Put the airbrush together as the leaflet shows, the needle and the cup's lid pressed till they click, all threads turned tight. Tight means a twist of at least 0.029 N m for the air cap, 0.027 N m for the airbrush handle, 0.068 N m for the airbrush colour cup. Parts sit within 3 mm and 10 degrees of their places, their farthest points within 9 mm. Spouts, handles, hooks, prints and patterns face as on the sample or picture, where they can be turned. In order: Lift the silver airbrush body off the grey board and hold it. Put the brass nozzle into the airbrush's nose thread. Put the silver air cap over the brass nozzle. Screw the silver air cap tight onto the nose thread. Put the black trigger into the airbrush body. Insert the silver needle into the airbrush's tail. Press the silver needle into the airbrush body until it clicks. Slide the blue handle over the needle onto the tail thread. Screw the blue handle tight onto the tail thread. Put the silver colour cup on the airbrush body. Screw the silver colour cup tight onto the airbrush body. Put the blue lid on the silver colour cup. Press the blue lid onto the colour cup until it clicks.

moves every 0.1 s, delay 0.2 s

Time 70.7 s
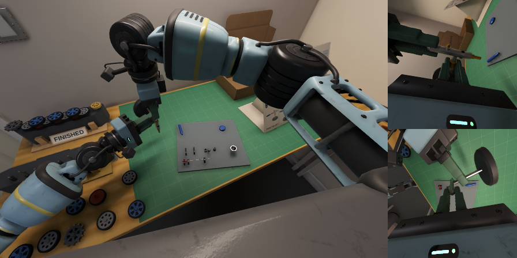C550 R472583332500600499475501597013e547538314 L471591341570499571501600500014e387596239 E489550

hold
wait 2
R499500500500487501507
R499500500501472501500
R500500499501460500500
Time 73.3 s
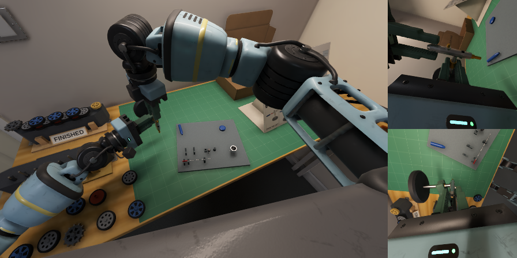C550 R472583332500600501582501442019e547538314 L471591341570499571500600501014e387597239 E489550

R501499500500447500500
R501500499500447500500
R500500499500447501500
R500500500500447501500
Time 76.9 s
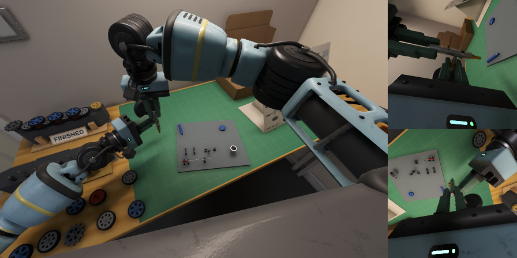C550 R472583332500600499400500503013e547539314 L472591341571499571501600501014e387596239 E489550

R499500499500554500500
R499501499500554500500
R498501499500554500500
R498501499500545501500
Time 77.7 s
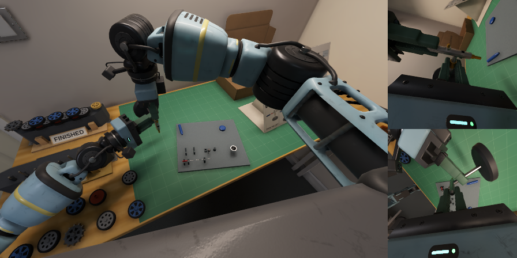C550 R472583332500600499484501599020e547539314 L471591341570499571501600501014e387597239 E489550

R500500499500450500500
R500500499501447501500
R500499500501446501500
R500499500500446500500
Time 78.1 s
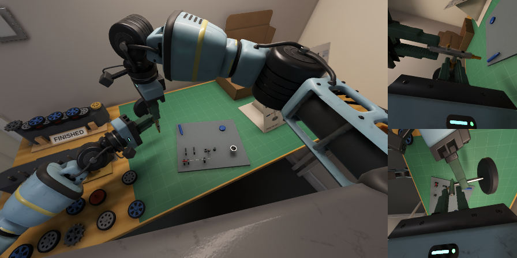C550 R472584332500600499438501578019e547539314 L471591341570499571500600501014e387597239 E489550

R500500499500446500500
R500500499500446500500
R500500500501446500500
R500499500501446501500
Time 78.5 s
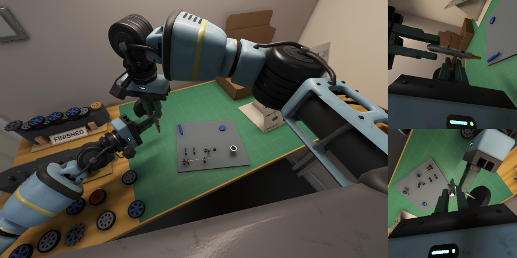C550 R472583332500600499400500508019e547539314 L471591341570499571500600501014e387597239 E489550

R500500499500446500500
R500500499500446500500
R500500499500446500500
R501499500500445500500
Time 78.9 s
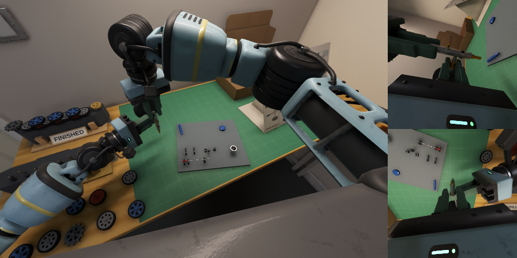C550 R472583332500600500426500432019e546539314 L471591341570499571500600500014e387597239 E489550

R500499500500445500500
R500500500500447501500
R500500499500447501500
R501500499500446500500
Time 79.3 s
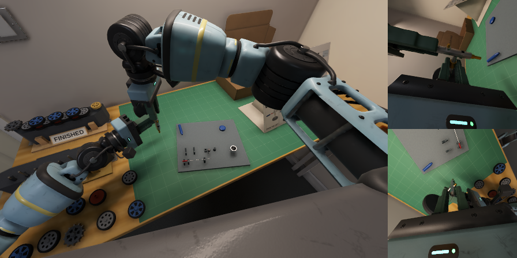C550 R471583332500600500510500401019e547539314 L471591341570499571500600501014e387597239 E489550

R500500500500446500500
R500500500500446500500
R500500499500446501500
R500500499500446501500
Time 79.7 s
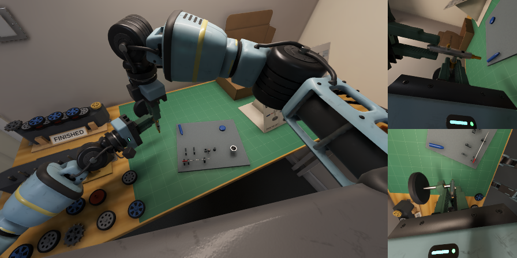C550 R472584332500600500579500439019e547539314 L471591341570499571500600501014e387597239 E489550

R500499500501446500500
R500499500501446500500
R500500500500446500500
R501500500500445500500
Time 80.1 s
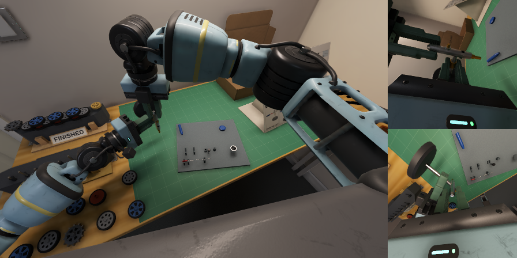C550 R471583332499600501599501516019e547539315 L471591341570499571500600500014e387597239 E489550

R501500499500447500500
R500499499500455500500
R500500500500466500500
R500500500500481500500
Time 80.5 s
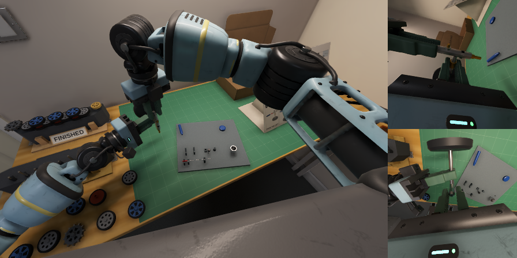C550 R472584332499600500557501582019e547539315 L471591341570499571500600500014e387597239 E489550

R500500500500493500500
hold
hold
R500498499
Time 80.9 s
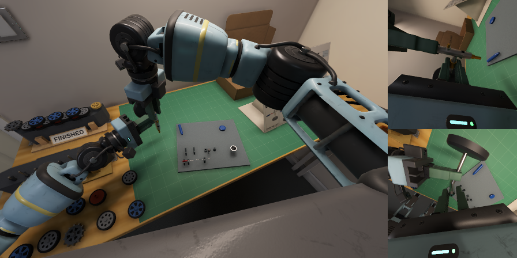C550 R472584332499600499535501594019e547539315 L471591341570499571500600500014e387597239 E489550

R500497499
R500494499
R500493500
R500492500
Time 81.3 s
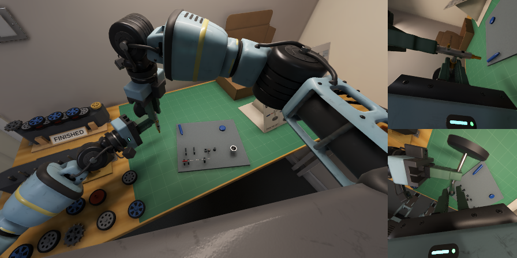C550 R472583332499600499535501593019e547538314 L471591341570499571500600500014e387597239 E489550

R500492500
R500494500
R500496499
hold
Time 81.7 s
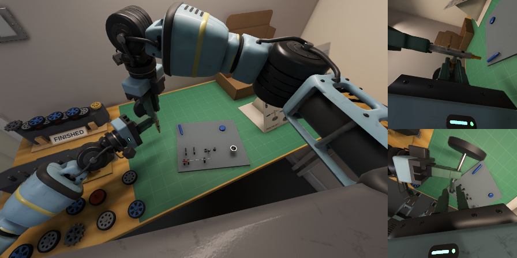C550 R471579332499600499536501593019e547537314 L471591341570499571500600501014e387597239 E489550

R500498500
hold
hold
hold
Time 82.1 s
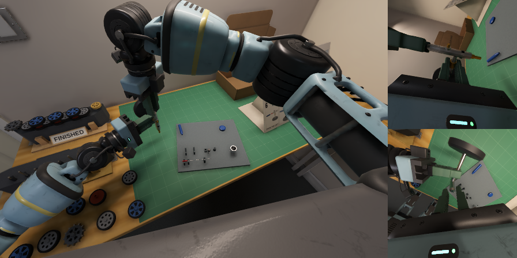C550 R471578332499600499536501593019e546536314 L471591341570499571500600500014e387597239 E489550

R501500499500504500491
R501500499500508500500
R500500500500509500500
R500500500500509500500
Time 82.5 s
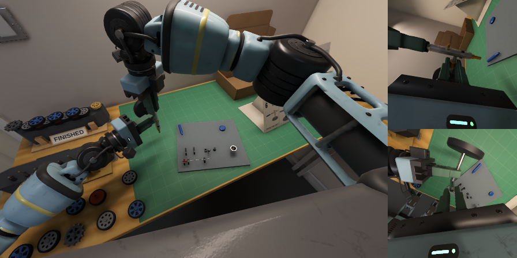C550 R472578332499600499541501591010e547536314 L471591341570499571500600500014e387597239 E489550

R500500500500506500500
hold
hold
R500500499
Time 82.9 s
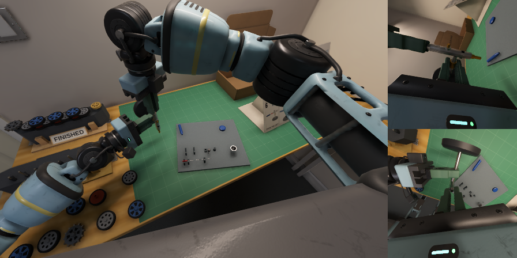C550 R472579332499600499549501587010e547536314 L471591341570499571500600500014e387597239 E489550

hold
hold
R500500500500500500509
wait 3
R500501499
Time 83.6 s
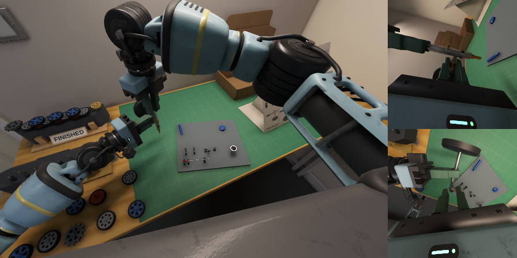C550 R471579332499600499549501587019e546536314 L471591341570499571500600500014e387597239 E489550

R500503499
R501505499
R501507499
R500507500
R500506500
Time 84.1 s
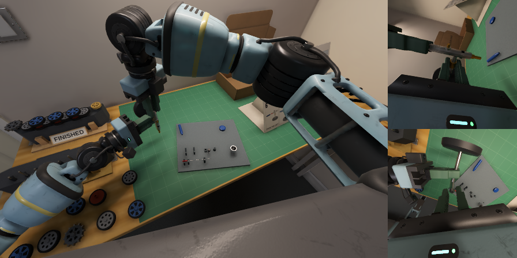C550 R472581332499600499549501587019e547538314 L471591341570499571500600500014e387597239 E489550

hold
R500501499
R500500499500500500491
hold
